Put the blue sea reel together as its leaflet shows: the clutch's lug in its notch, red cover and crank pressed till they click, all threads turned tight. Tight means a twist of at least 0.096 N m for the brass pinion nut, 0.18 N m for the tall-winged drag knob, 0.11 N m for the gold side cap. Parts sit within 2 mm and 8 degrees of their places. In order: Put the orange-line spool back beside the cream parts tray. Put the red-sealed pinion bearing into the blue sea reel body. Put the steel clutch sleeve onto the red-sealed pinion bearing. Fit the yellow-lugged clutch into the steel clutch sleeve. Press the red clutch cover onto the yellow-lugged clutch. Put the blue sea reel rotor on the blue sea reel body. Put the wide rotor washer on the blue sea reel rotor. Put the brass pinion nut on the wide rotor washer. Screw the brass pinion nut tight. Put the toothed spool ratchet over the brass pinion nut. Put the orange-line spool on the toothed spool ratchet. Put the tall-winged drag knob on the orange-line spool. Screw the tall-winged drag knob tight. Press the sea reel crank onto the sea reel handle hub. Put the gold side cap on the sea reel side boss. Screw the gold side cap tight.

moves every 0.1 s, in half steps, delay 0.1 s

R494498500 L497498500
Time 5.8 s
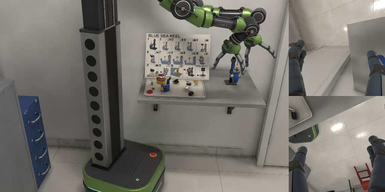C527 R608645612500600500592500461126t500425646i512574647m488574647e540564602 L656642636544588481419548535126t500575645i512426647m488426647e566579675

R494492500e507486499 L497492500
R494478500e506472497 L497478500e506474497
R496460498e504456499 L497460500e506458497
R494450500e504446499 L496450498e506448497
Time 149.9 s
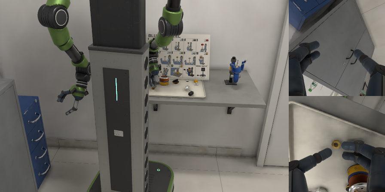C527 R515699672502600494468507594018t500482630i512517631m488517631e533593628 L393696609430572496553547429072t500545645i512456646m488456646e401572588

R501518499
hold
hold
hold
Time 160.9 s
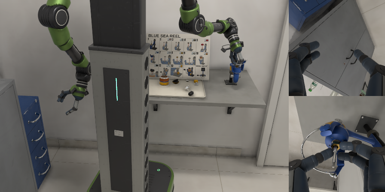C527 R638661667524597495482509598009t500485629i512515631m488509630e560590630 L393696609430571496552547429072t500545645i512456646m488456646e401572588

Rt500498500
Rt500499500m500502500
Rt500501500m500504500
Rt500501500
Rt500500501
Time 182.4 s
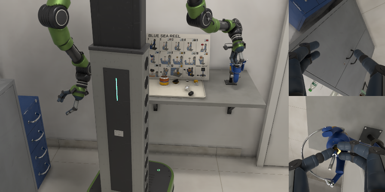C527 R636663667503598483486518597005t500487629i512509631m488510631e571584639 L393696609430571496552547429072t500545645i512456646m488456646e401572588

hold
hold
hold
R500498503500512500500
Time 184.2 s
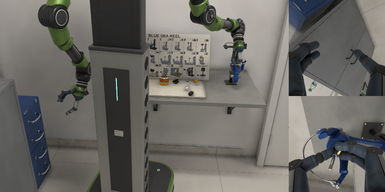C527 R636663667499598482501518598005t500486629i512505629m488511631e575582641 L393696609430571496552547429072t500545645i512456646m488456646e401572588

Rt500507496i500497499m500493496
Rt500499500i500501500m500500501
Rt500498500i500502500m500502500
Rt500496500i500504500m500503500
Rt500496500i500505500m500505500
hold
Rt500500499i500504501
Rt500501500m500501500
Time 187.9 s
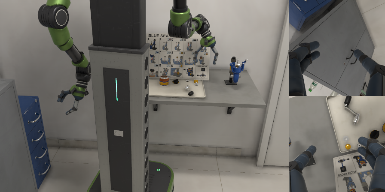C527 R588662684491596474401495515089t500446646i512552646m488553646e543594622 L393696609430571496552547429072t500545645i512456646m488456646e401572588

R385562543481422518500
R388566543479426516500
R395570539481434512500
R414570530484446509500
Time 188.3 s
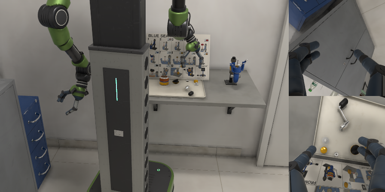C527 R569672690497592460405485472089t500446646i512552646m488553647e541593627 L393696609430571496553547429072t500545645i512456646m488456646e401572588

R435566524488460505500
R461554514493474504500
R480542508497484503500
R493524501499492501500
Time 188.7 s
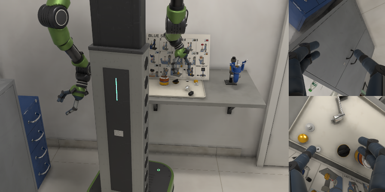C527 R559683694505588453415479452089t500446646i512552646m488553647e540591635 L393696609430572496553547429072t500545645i512456646m488456646e401572588

hold
hold
hold
R500500500
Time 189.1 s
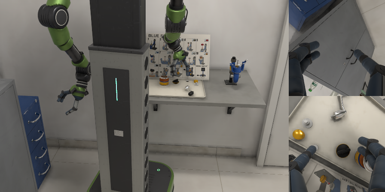C527 R558685694506588453416479450089t500446646i512552646m488553647e539591636 L393696609430571496553547429072t500545645i512456646m488456646e401572588

hold
R501508499
R500520497
R499530496501500501500
R499532496
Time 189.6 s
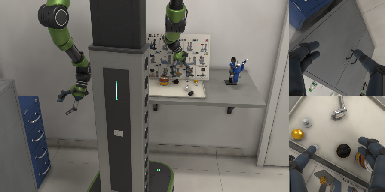C527 R558688694505588453416479450089t500446646i512552646m488553647e539591637 L393696609430572496553547429072t500545645i512456646m488456646e401572588

R500530497
R501522499
R500514500500500500500
hold
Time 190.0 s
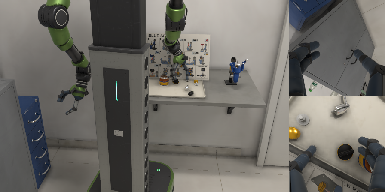C527 R558692693505588453416478450089t500446646i512552646m488553647e540590640 L393696609430572496553547429072t500545645i512456646m488456646e401572588

hold
hold
R501500499
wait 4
R501500499
hold
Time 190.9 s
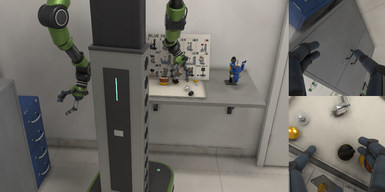C527 R558693693505588453416478450089t500446646i512552646m488553647e540590640 L393696609430572496553547429072t500545645i512456646m488456646e401572588

hold
R501502499
hold
R500502500
hold
hold
Rt500499500
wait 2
R502502496
R502502493
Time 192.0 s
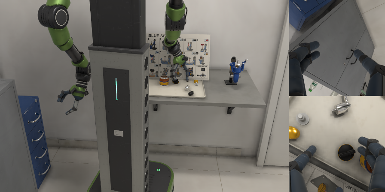C527 R558693693505588453416479450089t500446646i512552646m488553647e539590641 L393696609430572496553547429072t500545645i512456646m488456646e401572588

R500502489
R499502484
R499502482t500499500
R499502482
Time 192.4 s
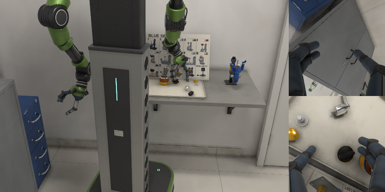C527 R558693692506588453416479450090t500445645i512552646m488553647e539590638 L393696609430572496553547429072t500545645i512456646m488456646e401572588

R501502483
R501502486
R499502490
Rt500501500
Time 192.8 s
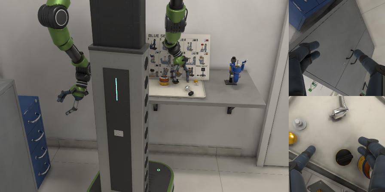C527 R558693690506588453416479450091t500445645i512552646m488553647e539591636 L393696609430572496553547429072t500545645i512456646m488456646e401572588

R499498496
R500494497
R501486499
R501478499
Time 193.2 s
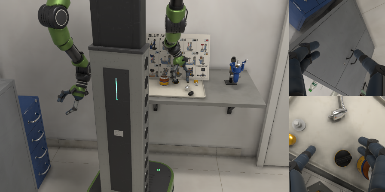C527 R558692689505588453416478450090t500445645i512552646m488553647e539591635 L393696609430571496553547429072t500545645i512456646m488456646e401572588

R501472499
R500470497
R500478500
R500488500
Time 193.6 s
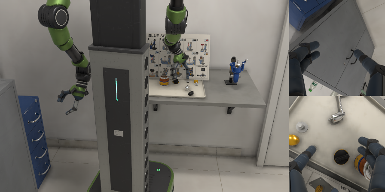C527 R558688689505588453416478450090t500445645i512552646m488553647e539592632 L393696609430571496553547429072t500545645i512456646m488456646e401572588

hold
hold
hold
R508488506506504500500t500509500i500491499m500493500
R515478513516510499500t500512496i500487494m500489496
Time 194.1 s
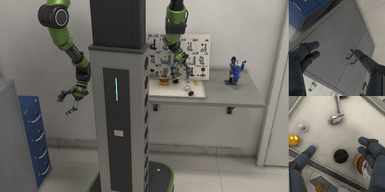C527 R558687689505588453416478450089t500446645i512552646m488553647e539592631 L393696609430571496553547429072t500545645i512456646m488456646e401572588

R527478521528518498500t500512494i500487492m500489495
R538486527540526496500t500513486i500486486m500487487
R547504525549534491500t500513487i500488489m500488486
R550520519556536487500t500512491i500489493m500489490
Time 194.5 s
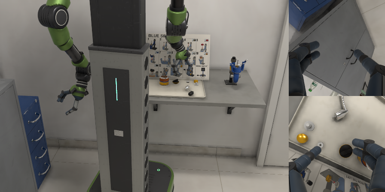C527 R563684694502595468411487457055t500463636i512533635m488536638e540593625 L393696609430572496553547429072t500545645i512456646m488456646e401572588

R542532507553534484500t500511496i500490498m500490495
R533536500546528482500t500509499i500487500m500490499
R520536498533520486500t500511500i500495500m500488500
R510534496520512490500t500505500i500495500m500495500
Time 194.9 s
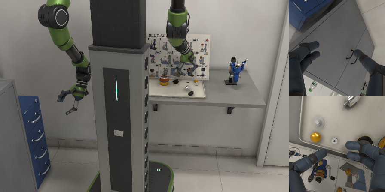C527 R570689696506600496404505474029t500476630i512520631m488523631e540594618 L393696609430571496553547429072t500545645i512456646m488456646e401572588

R504522499t500505500i500497500m500495500
R501512499504502496500t500502499i500496499m500498499
Rt500507497i500494498m500495498
Rt500502499i500498499m500498499
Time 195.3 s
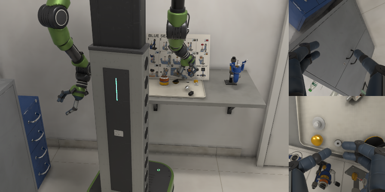C527 R570693696510599502403510478018t500482629i512516631m488518630e540594618 L393696609430572496553547429072t500545645i512456646m488456646e401572588

Rt500505498i500497499m500496499
Rt500498501i500502501m500500501
R501506499
R501520501
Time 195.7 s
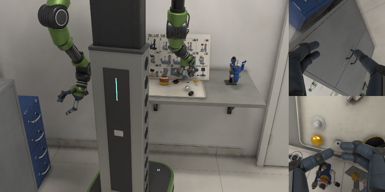C527 R570693696510599502403510478014t500484629i512515630m488515630e540594618 L393696609430572496553547429072t500545645i512456646m488456646e401572588

R501530501
R501532501
R500528500
R500520500
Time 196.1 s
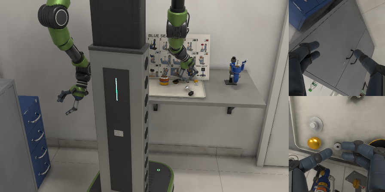C527 R571698696510599502403510478015t500483629i512516631m488515630e540594622 L393696609430572496553547429072t500545645i512456646m488456646e401572588

R500512500
R500506497
hold
hold
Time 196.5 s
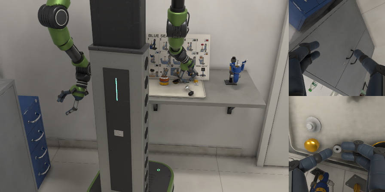C527 R571700696510599502403510478015t500483629i512516631m488515630e540594623 L393696609430571496553547429072t500545645i512456646m488456646e401572588

hold
R500500500
Rt500503500i500496500m500496500
Rt500504500i500495500m500495500
Rt500504500i500495500m500495500
Rt500504501i500495500m500495500
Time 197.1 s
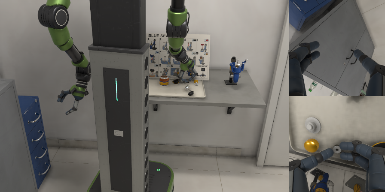C527 R571700696510599502403510478008t500486629i512512631m488511630e540594623 L393696609430571496553547429072t500545645i512456646m488456646e401572588

Rt500504501i500495500m500495500
Rt500505500i500495500m500495500
Rt500505500i500495500m500501500
Rt500502498i500498498m500498498
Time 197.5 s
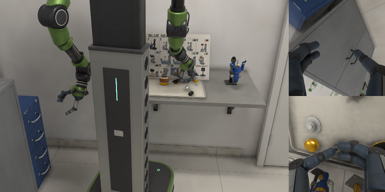C527 R570700696510599502403511478003t500489631i512509632m488509632e540594623 L393696609430572496553547429072t500545645i512456646m488456646e401572588

Rt500504497i500497497m500496497
hold
Rt500503498i500498498m500497499
Ri500497498
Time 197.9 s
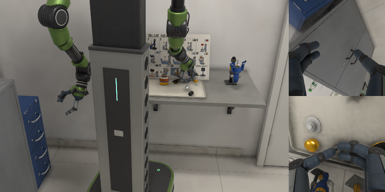C527 R571700696510599502403510478003t500489630i512509631m488509631e540594623 L393696609430572496553547429072t500545645i512456646m488456646e401572588

hold
hold
R501500499
R501498499
hold
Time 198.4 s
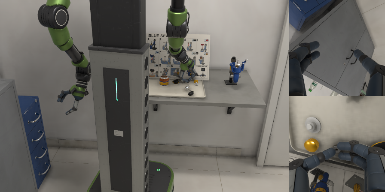C527 R571700696510599502403510478003t500489630i512509631m488509631e540594623 L393696609430572496553547429072t500545645i512456646m488456646e401572588

R500496500
R500492500
R500488500
R500484500
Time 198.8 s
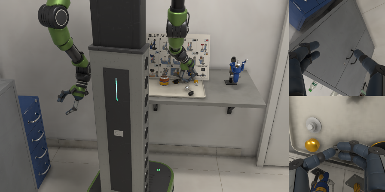C527 R571699696510599502403510478003t500489630i512509631m488509631e540594622 L393696609430571496552547429072t500545645i512456646m488456646e401572588

R500482500
R500486500
hold
hold
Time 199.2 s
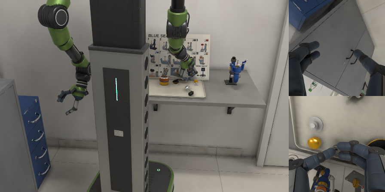C527 R571697696510599502403510478003t500489630i512509631m488509631e540594620 L393696609430571496553547429072t500545645i512456646m488456646e401572588

hold
R501498499
hold
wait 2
R500490500
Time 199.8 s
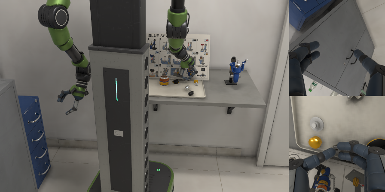C527 R571696696510599502403510478003t500489630i512509631m488509631e540594620 L393696609430571496553547429072t500545645i512456646m488456646e401572588

R501480499500502500500
R507466496500508500500
R517454492500516500500
R537436485500528500500
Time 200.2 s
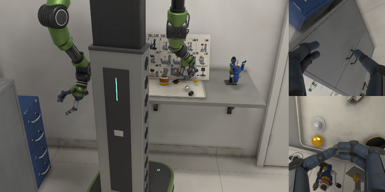C527 R572691695510599502402510481003t500489630i512509631m488509631e540594617 L393696609430571496553547429072t500545645i512456646m488456646e401572588

R559422473500542500500
R584412461500556500500
R601408453500570500500
R611408447500580500500
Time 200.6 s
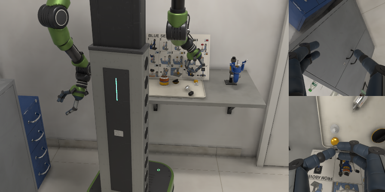C527 R586676689510600499402510516003t500489630i512509631m488509631e540595614 L393696609430571496553547429072t500545645i512456646m488456646e401572588

R617410444499586499500
R620412444497588500500
R623414444497590500500
R624416443497590500500
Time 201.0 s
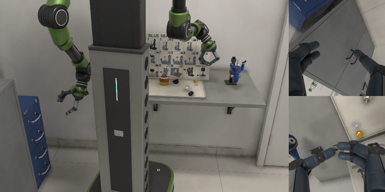C527 R604663681508600495418509556003t500489630i512509631m488509631e544594619 L393696609430571496553547429072t500545645i512456646m488456646e401572588

R626420442497588500500
R621424443497580500500
R617432444497570500500t500504498i500498499m500496498
R604448451499556499500
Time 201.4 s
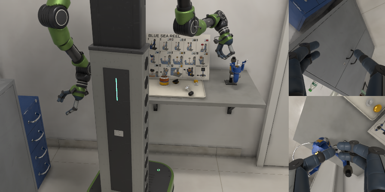C527 R624650672504600492453509588003t500489630i512509631m488509631e555591628 L393696609430571496552547429072t500545645i512456646m488456646e401572588

R587468458499544499500
R561492471499530499500
R535508482497518500500
R514512492
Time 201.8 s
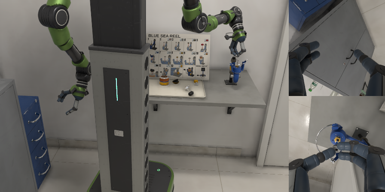C527 R636647667502600490472510595003t500489630i512509631m488509631e564588632 L393696609430571496552547429072t500545645i512456646m488456646e401572588

hold
hold
hold
hold
hold
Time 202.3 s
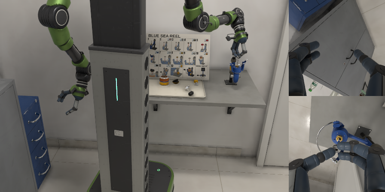C527 R636648666502599490473511596003t500489630i512509631m488509631e565588633 L393696609430571496552547429072t500545645i512456646m488456646e401572588

R500502500499500496500
R499504501497500494500
R497506500
R497504500
R500504500
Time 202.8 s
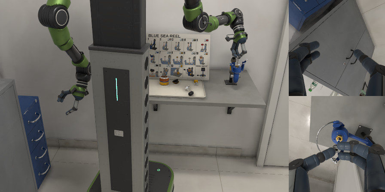C527 R636649666505599489473512596003t500489630i512509631m488509631e565588633 L393696609430571496552547429072t500545645i512456646m488456646e401572588

R500504500
R500506500
R499506499
R499508499
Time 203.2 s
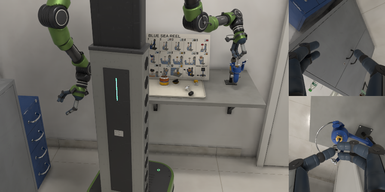C527 R636650667505599489473512596003t500489630i512509630m488509631e565588633 L393696609430571496552547429072t500545645i512456646m488456646e401572588

R499508499
R501506499
R501506499
hold
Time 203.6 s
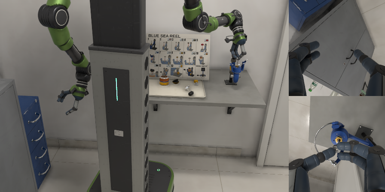C527 R636651667505599489473512596003t500489630i512509630m488509631e565588633 L393696609430571496552547429072t500545645i512456646m488456646e401572588

hold
hold
R500502497t500503498i500499500m500497499
Rt500501499m500499499
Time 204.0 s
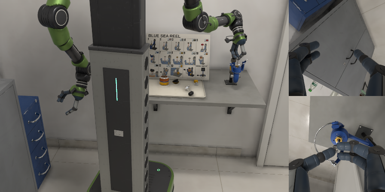C527 R636651667505599489473512596003t500489630i512509630m488509631e565588633 L393696609430572496553547429072t500545645i512456646m488456646e401572588

Rt500499500i500501500m500501500
Rt500498500i500502500m500502500
Rt500496500i500504500m500504500
Rt500495500i500505500m500505500
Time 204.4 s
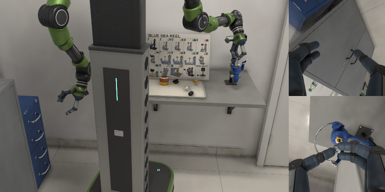C527 R636651666505599489473512596006t500487630i512511630m488511631e565588633 L393696609430571496552547429072t500545645i512456646m488456646e401572588

Rt500495500i500505500m500505500
R500498500t500498500
hold
hold
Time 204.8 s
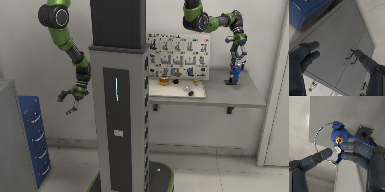C527 R636651666505599489473512596015t500483630i512515630m488516631e565588633 L393696609430571496552547429072t500545645i512456646m488456646e401572588

hold
hold
hold
R497498500
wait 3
R499494499
R500488500
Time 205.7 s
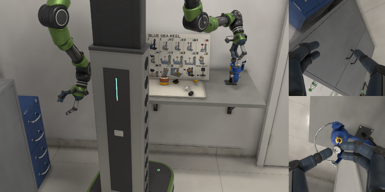C527 R636651666505599489473512596015t500483630i512515630m488516631e565588633 L393696609430571496552547429072t500545645i512456646m488456646e401572588

R506484497
R513486493
R516490491
R517496489
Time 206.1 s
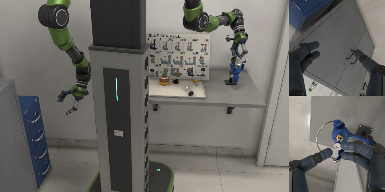C527 R638649666505599489473512596015t500483630i512515630m488516631e565588633 L393696609430571496552547429072t500545645i512456646m488456646e401572588

R512500492
R507504496
R501504499
R500506500
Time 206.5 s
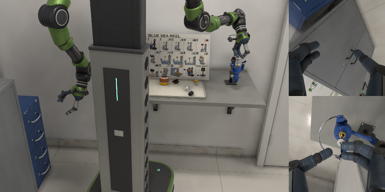C527 R640649665505599489473512596015t500483630i512515630m488516631e566588633 L393696609430571496552547429072t500545645i512456646m488456646e401572588

hold
R497504500
hold
hold
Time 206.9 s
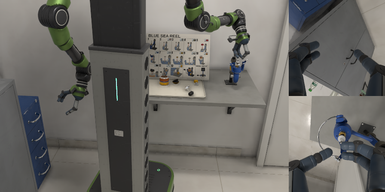C527 R640650665505599489473512596015t500483630i512515630m488516631e566588633 L393696609430571496552547429072t500545645i512456646m488456646e401572588

hold
R499484499
R499470499
R499464499
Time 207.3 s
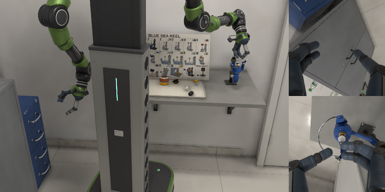C527 R640648665505599489473512596015t500483630i512515630m488516631e566588633 L393696609430571496552547429072t500545645i512456646m488456646e401572588

R499470499
R499480499
hold
hold
